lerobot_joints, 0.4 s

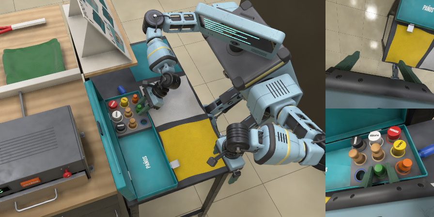R joints 131 15 -102 107 48 -81 -82, 581 -6 46, 71 1 -71, 2 -100 0, 35. L joints 25 114 29 106 119 -101 27, 406 439 229, 0 0 -100, 0 -100 0, 110. Torso joints 305. Base. Camera 819 783 1278, -23 -51 -83, -94 35 5
{"right_j1.pos": 131.0, "right_j2.pos": 15.0, "right_j3.pos": -102.4, "right_j4.pos": 107.0, "right_j5.pos": 48.3, "right_j6.pos": -81.2, "right_j7.pos": -81.9, "right_grip.pos": 32, "left_j1.pos": 25.4, "left_j2.pos": 114.1, "left_j3.pos": 29.2, "left_j4.pos": 105.8, "left_j5.pos": 119.0, "left_j6.pos": -101.2, "left_j7.pos": 26.7, "left_grip.pos": 100, "t1.pos": 305.0, "forward.pos": 0.0, "left.pos": 0.0, "turn_left.pos": 0.0}

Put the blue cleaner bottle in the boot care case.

{"right_j1.pos": 133.3, "right_j2.pos": 15.7, "right_j3.pos": -100.3, "right_j4.pos": 111.4, "right_j5.pos": 50.9, "right_j6.pos": -84.7, "right_j7.pos": -80.5, "right_grip.pos": 35, "left_j1.pos": 25.5, "left_j2.pos": 114.1, "left_j3.pos": 29.2, "left_j4.pos": 105.8, "left_j5.pos": 119.0, "left_j6.pos": -101.2, "left_j7.pos": 26.7, "left_grip.pos": 100, "t1.pos": 305.0, "forward.pos": 0.0, "left.pos": -0.1, "turn_left.pos": 0.0}
